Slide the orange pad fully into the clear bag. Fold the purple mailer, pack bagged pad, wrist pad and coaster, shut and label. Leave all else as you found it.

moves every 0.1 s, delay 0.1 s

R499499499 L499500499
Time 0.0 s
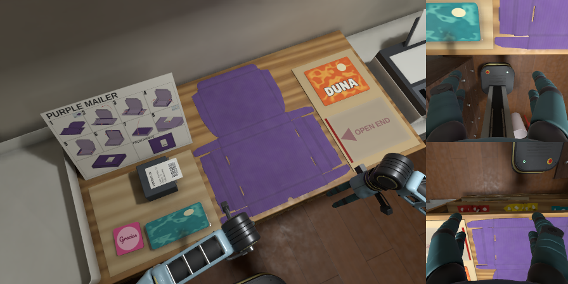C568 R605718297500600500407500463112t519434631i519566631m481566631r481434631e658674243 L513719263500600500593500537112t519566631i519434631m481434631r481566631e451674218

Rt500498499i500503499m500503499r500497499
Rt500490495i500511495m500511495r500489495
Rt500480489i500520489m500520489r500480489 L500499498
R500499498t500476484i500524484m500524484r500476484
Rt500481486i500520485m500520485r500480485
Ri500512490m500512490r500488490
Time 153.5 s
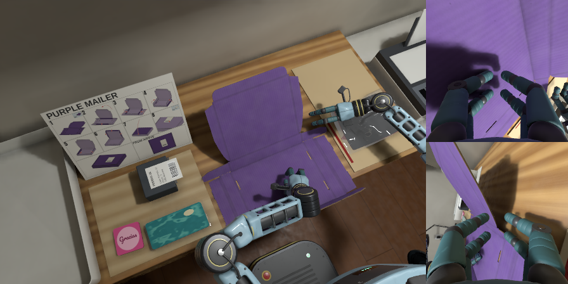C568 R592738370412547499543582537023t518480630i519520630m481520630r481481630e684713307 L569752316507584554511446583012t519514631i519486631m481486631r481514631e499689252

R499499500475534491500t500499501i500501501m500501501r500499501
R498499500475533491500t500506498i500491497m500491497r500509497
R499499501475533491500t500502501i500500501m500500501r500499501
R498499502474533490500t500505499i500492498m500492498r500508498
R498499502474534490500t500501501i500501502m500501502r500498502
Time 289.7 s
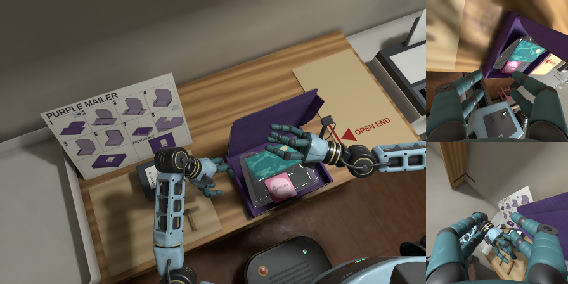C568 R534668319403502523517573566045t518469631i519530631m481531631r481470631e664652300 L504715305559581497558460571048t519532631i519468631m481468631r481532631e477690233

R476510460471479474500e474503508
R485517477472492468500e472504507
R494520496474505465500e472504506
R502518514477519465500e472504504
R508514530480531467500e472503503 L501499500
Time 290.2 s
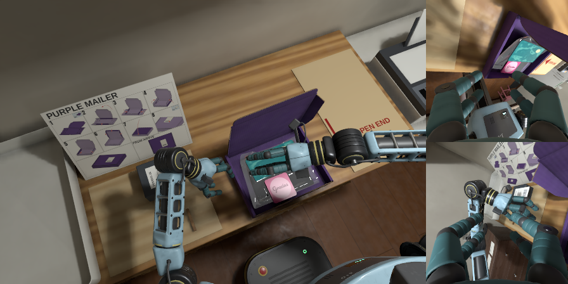C568 R525675306410543495539585535045t518469631i519530631m481531631r481470631e653652302 L504715305559581497558460571048t519532631i519468631m481468631r481532631e477690233

R514507541483541472500e472503502
R519500548486548478500e473502500
R524493550489553484500e475503499
R527488549491554490500e477503498
R529485545494554496500e479503498
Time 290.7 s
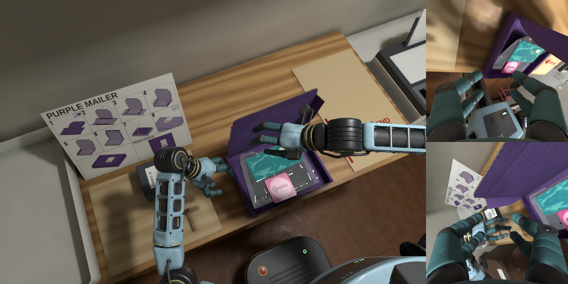C568 R532677325438574528571567479045t518469631i519530631m481531631r481470631e642653303 L504715305559581497558460571048t519532631i519468631m481468631r481532631e477690233

R530483539496550499500e481503498
R529484532498545502500e483503499
R526486524499538503500e486502498
R522488517500531503500e489502498
R516491511501522503500e491501499
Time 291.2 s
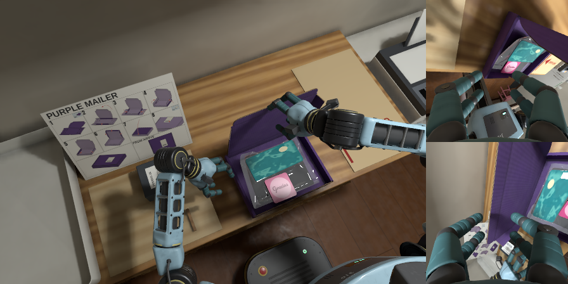C568 R545671341467576556540565435045t518469631i519530631m481531631r481470631e635654303 L504715305559581497558460571048t519532631i519468631m481468631r481532631e477690233

R510494506501513502500
hold
hold
hold
hold
R500507504t500502500i500497500m500497500r500503500
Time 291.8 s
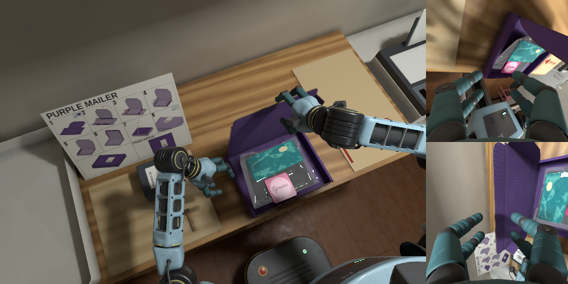C568 R548669343475575561528566430045t518469631i519530631m481531631r481470631e633654302 L504715305559581497558460571048t519532631i519468631m481468631r481532631e477690233

R498515509t500507499i500488498m500488498r500512498
R497520514t500505500i500495500m500495500r500504500
R497521515501499500500t500504500i500494499m500494499r500506499
R496521515t500510498i500486496m500486496r500515496
R497520513t500502500i500497500m500497500r500504500
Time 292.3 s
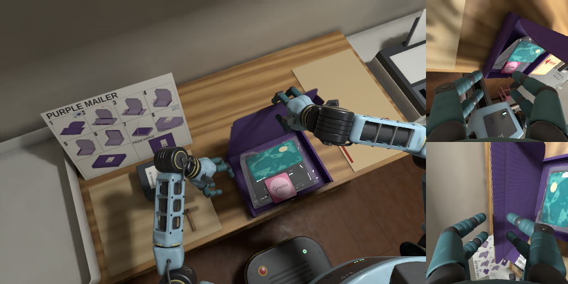C568 R546676348475575561529566431031t518475630i519523630m481523630r481477630e633657304 L504715305559581497558460571048t519532631i519468631m481468631r481532631e477690233

R498515509t500509497i500487496m500486496r500513496
Rt500497502i500507503m500507503r500493503
Rm500507502r500492502
Rt500495502i500509503r500491503
hold
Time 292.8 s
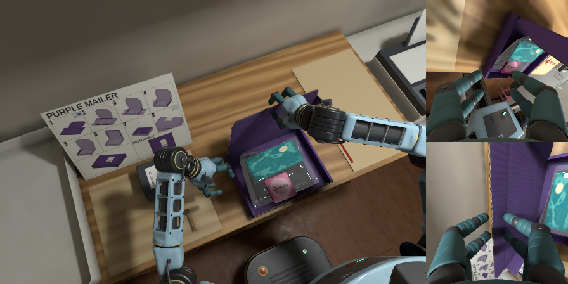C568 R545681351475575561529566431026t518478631i519520631m481520630r481479631e633660306 L504715305559581497558460571048t519532631i519468631m481468631r481532631e477690233

hold
Rt500505500i500495500m500496500r500505500
hold
Rt500505500i500495500r500506500
Rt500505500i500495500m500496500r500506500
Rt500505500i500495500m500496500r500505500
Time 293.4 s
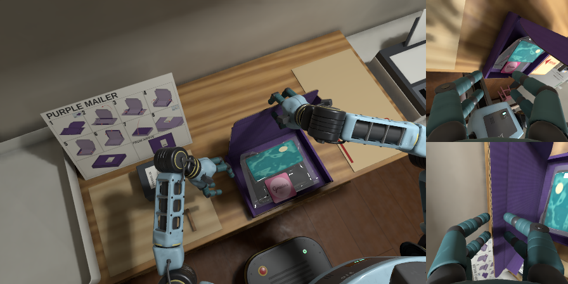C568 R545681351475575561529566431020t518482631i519518631m481519631r481482631e633660306 L504715305559581497558460571048t519532631i519468631m481468631r481532631e477690233

Rt500505500i500495500r500506500
Rt500505500i500495500m500496501r500506500
Rt500505500i500495500m500496501r500506500
Rt500505500i500495500m500496500r500506500
Rt501500500i500500499m500494500r500501500
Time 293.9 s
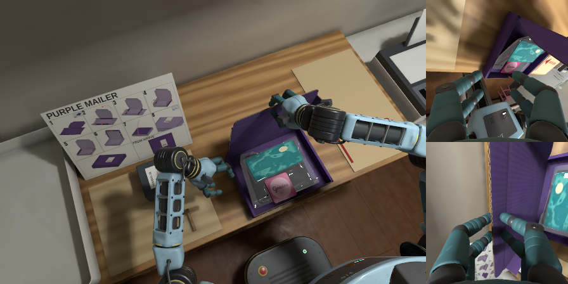C568 R545681351475575561529566431007t518489631i519512631m481514631r481489632e633660306 L504715305559581497558460571048t519532631i519468631m481468631r481532631e477690233

Rt500505498i500492497m500493497r500507497
Rt500512494i500480490m500482491r500519490
Rt500520489i500471483m500473484r500529482
Rt500520488i500470481m500471482r500530480
Rt500518490i500471482m500473483r500528482
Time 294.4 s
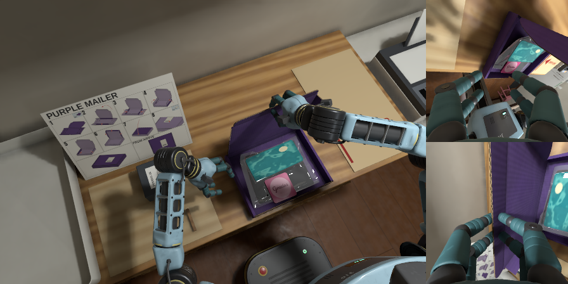C568 R545681351475575561529566431001t519493630i519509630m481510630r481493630e632660306 L504715305559581497558460571048t519532631i519468631m481468631r481532631e477690233

Rm500473484
hold
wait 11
R502498500
hold
hold
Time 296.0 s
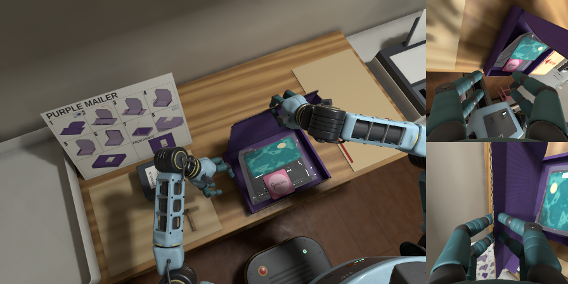C568 R545681351475575561529566431000t519493629i519509630m481509630r481494630e632660306 L504715305559581497558460571048t519532631i519468631m481468631r481532631e477690233

hold
R503501495510500504500
R505504492519500508500
R507506488525500511500
R507508488527500512500
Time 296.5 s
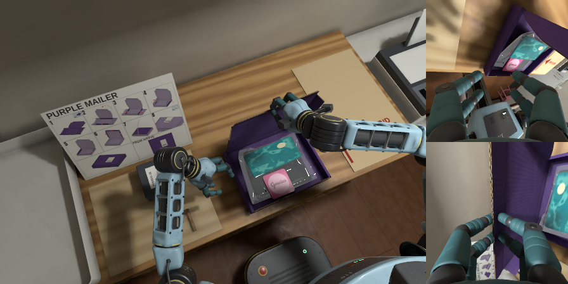C568 R546681350471565570526576440000t519493630i519509630m481509630r481494630e636659307 L504715305559581497558460571048t519532631i519468631m481468631r481532631e477690233

R506510488528500512500
R505512489529500512500
R504513491530500512500
R504515492531499513500
R503517495531499514500
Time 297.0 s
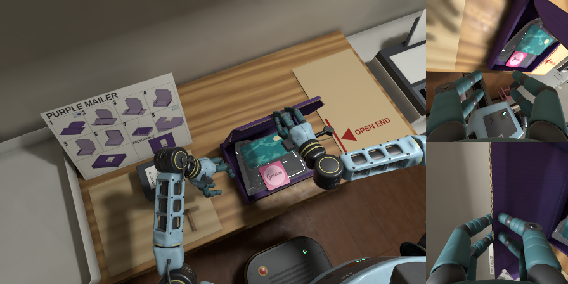C568 R548684346464526589510597476000t519493630i519508630m481509630r481493630e643658308 L504715305559581497558460571048t519532631i519468631m481468631r481532631e477690233

R501519498531499513500e478512504
R499520501528500512500i500473484m500476486r500529481e469504496
R498520503525500511500e457491482
R498518505522500509500m500477485e450485471
R497516507520500508500e449489469
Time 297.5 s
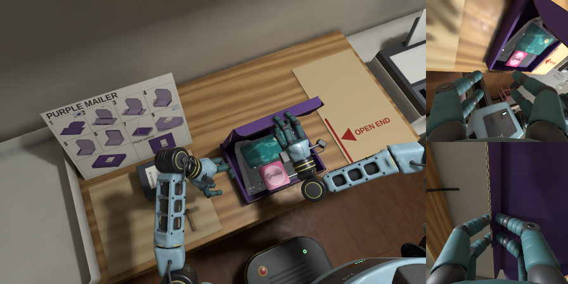C568 R548689345462480590492598518000t519491630i519504629m481504628r481491631e634660307 L504715305559581498558460571048t519532631i519468631m481468631r481532631e477690233

R497514507517501506500e454498474
R497512507513501505500e462505481
R498509504508501503500e475506489
hold
hold
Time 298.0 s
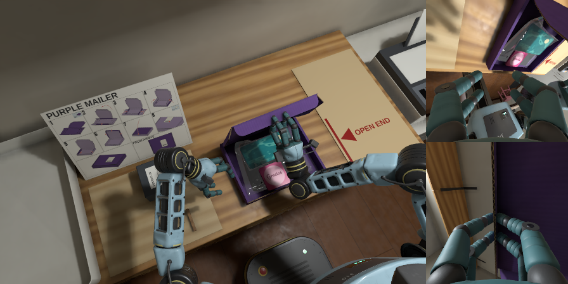C568 R547692347465457583483590539000t519491630i519504629m481504628r481492631e617658297 L504715305559581498558460571048t519532631i519468631m481468631r481532631e477690233

hold
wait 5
R501505499498500499500
R505504488494500497500e505490494
R510503476489500495500e511480488
R515501465485501493500e518474486
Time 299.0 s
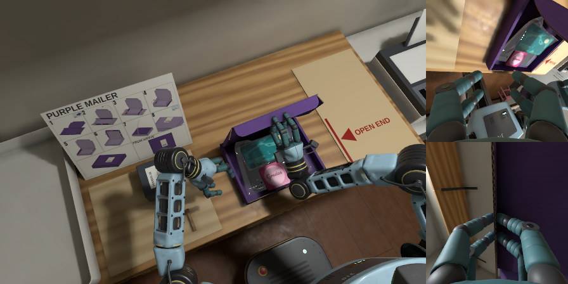C568 R548692346465459584483591538000t519491630i519504629m481505628r481492631e617657296 L504715305559581498558460571048t519532631i519468631m481468631r481532631e477690233

R517500460484501492500e524475488
R518501458484501492500i500475482r500529481e525479491
R519502459484501493500e523483493
R519505459485501493500e520487495
R519508459485501494500e516491497
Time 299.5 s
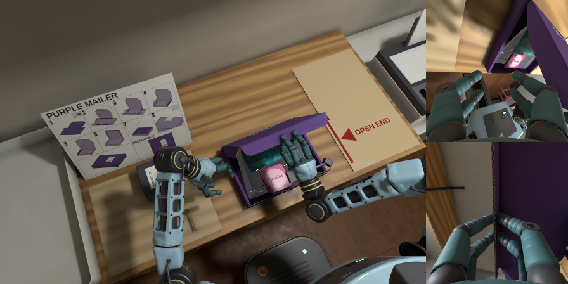C568 R554694330462482591493598516000t519492630i519505629m481505629r481492631e626647291 L503715305559581497558460571048t519532631i519468631m481468631r481532631e477690233

R518513461488500494500e508495498
R517517463490500495500e499499499
R517520464493501496500e490503499
R516521467495501498500m500476484r500528482e484506498
R511516476
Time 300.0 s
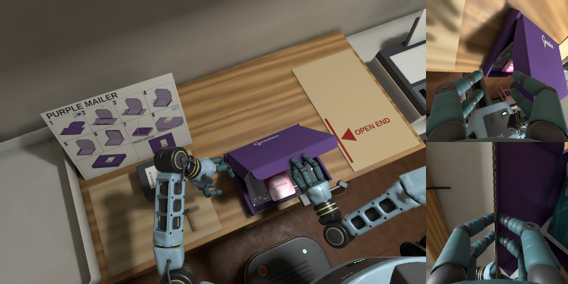C568 R561700314461501592500600499000t519493630i519505629m481505629r481493631e629645290 L504715305559581497558460571048t519532631i519468631m481468631r481532631e477690233

R506508487499501499500
R503503495
hold
hold
L514497505498501501500t500502500i500498500m500498500r500502500
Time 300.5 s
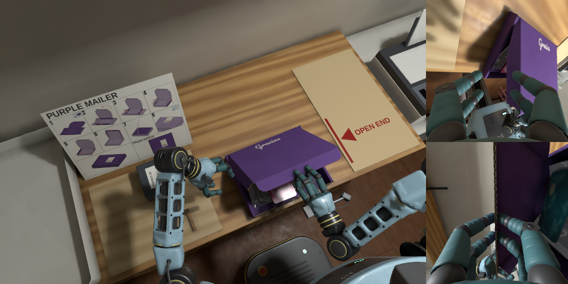C568 R564704308461503592501600497000t519493630i519505629m481505629r481493631e625646289 L504715305559581497558460571048t519532631i519468631m481468631r481532631e477690233

L527495511496502501500
L534495513
L533498511499500500500t500499500i500501500m500501500r500498500
L529502506502498499500t500495500i500507500m500507500r500493500
L525504502504497499500t500499500i500501500m500500501r500499500
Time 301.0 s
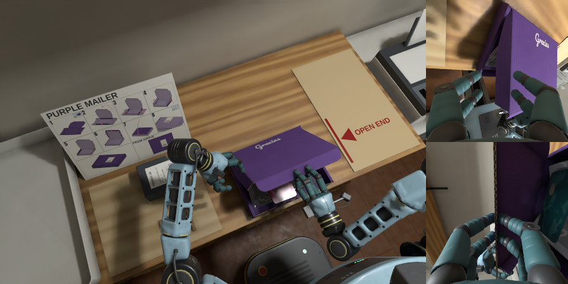C568 R564704308461503592501600497000t519493630i519505629m481505629r481493631e625646289 L513714309558581494559463572051t519534631i519467631m481467631r481533631e480689239

L517503500504498499500m500499500
Lt500501500m500498500
hold
Rt500517491i500473481m500475483
L501500499
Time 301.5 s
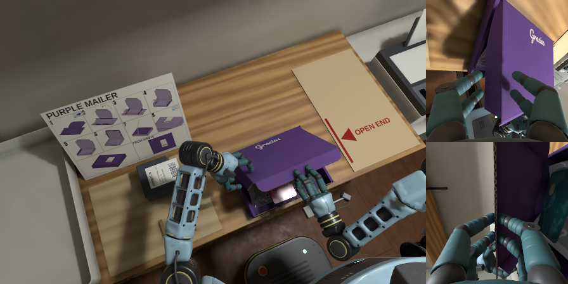C568 R564704308462503592501600497000t519493630i519505629m481505629r481493631e625646289 L519715310559581498557460571048t519532631i519468631m481468631r481532631e479690237

hold
hold
Rt500509496i500486492m500487493r500515493
Rt500501500i500501500m500501500r500501500
Rt500498500i500502500m500502500r500498500
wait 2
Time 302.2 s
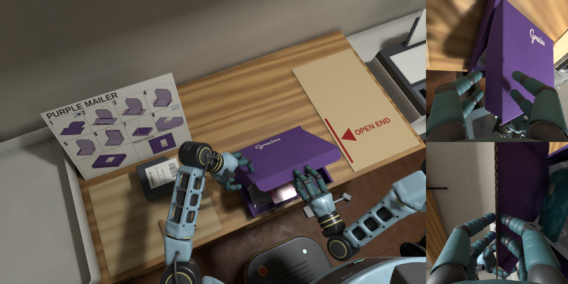C568 R564704308462503592502600497001t519491630i519508630m481508629r481491631e625646289 L519715310559581498557460571048t519532631i519468631m481468631r481532631e479690237

hold
Rt500494501i500506501m500506501r500494500
Rt500492501i500507501m500507502r500492500
Rt500492501i500507501m500507502r500492500
Rt500497500r500496499
R502499498497500499500t500498500i500505501m500505501r500497500
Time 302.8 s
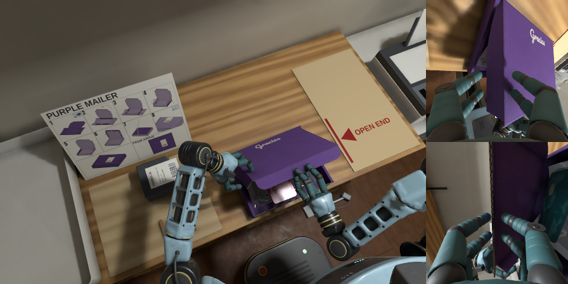C568 R564704308462503592502600497016t519482631i519514631m481514631r481482631e625646289 L519715310559581498557460571048t519532631i519468631m481468631r481533631e479690237

R505498496493500497500i500504500r500499500
R509496492484500494500m500504500
R514493488475500489500i500502500
R518492485467500486500m500501500
R522491485464499485500 Lr500499501
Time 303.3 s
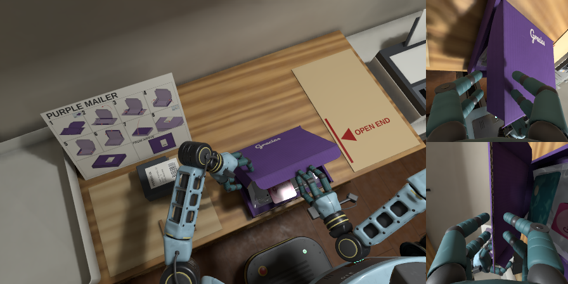C568 R567703305464526590510597477022t519481631i519519631m481519631r481481631e634645293 L519715310559581498557460571048t519532631i519468631m481468631r481533631e479690237

R530493494465499486500t500502499i500496499m500496499r500504499
R542496508469499487500t500508497i500488496m500488496r500512496
R554499520472500489500t500502500i500496499m500496499r500503499e579533515
R560501526474500489500t500508498i500488496m500488496r500512496
R562501528475500490500t500499502i500504502m500503502r500497502
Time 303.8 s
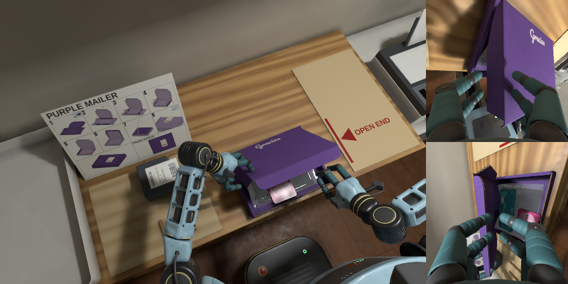C568 R582702306472569566527572436011t519485630i519512629m481512629r481487629e663653302 L519715310559581498557460571048t519532631i519468631m481468631r481533632e479690237

R561501528476500489500t500504499i500494498m500494498r500506498 Lr500499500
R556505530476500489500t500501502i500503503m500503503r500498503
R548510533475500490500t500504498i500494498m500494498r500506498
R533519538474500492500t500501501i500501502m500501502r500499502 Lr500499499
R517528544472499494500t500503499i500495499m500495499r500504499
